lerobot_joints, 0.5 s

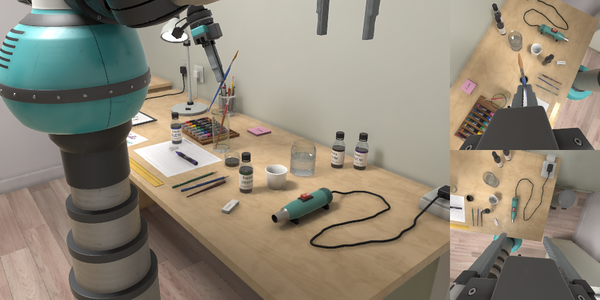R joints 114 49 -95 103 -72 99 -125, 389 -182 416, 0 0 -100, 0 -100 0, 80. L joints 70 61 -70 93 96 -76 -33, 451 233 258, 12 -36 -93, -88 -47 7, 6. Torso joints 211. Camera -209 -588 496, 58 71 -39, 77 -64 -2
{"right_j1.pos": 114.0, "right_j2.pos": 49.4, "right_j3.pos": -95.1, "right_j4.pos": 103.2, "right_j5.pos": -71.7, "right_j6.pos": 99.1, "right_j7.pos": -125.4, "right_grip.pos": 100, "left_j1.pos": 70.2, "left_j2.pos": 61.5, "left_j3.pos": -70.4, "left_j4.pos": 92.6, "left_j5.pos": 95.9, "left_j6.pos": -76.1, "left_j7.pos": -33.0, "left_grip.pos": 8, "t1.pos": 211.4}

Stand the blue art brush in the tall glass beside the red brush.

{"right_j1.pos": 114.0, "right_j2.pos": 49.4, "right_j3.pos": -95.1, "right_j4.pos": 103.2, "right_j5.pos": -71.7, "right_j6.pos": 99.1, "right_j7.pos": -125.3, "right_grip.pos": 100, "left_j1.pos": 65.7, "left_j2.pos": 66.9, "left_j3.pos": -67.5, "left_j4.pos": 90.9, "left_j5.pos": 96.7, "left_j6.pos": -64.6, "left_j7.pos": -22.0, "left_grip.pos": 0, "t1.pos": 211.4}
